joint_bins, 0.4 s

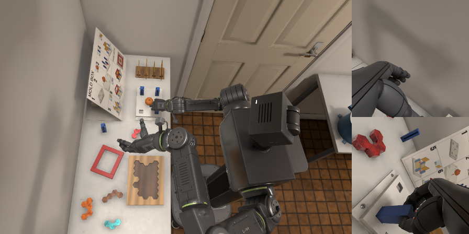R joints -32 18 12 121 -8 -55 8, 322 -403 79, -4 -42 -91, 99 -13 2, 17, tips 12 24 104, 19 53 105, 5 53 105, -9 36 47, -18 35 43. L joints 128 19 -97 115 -109 69 -10, 478 -92 568, 36 -78 -52, -77 -56 31, 81, tips 13 10 103, 18 -89 104, 3 -90 105, -11 -90 102, -24 -88 86. Torso joints 918. Base. Camera 487 236 1432, -17 -39 -91, -98 14 13

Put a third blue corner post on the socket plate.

128 127 128 127 127 130 129 6 128 128 128 128 128 128 128 128 128 128 128 128 128 128 128 128 128 128 128 128 128 128 255 128 128 128 128 128 128 128 128 128 128 128 128 128 128 128 128 128 128 128
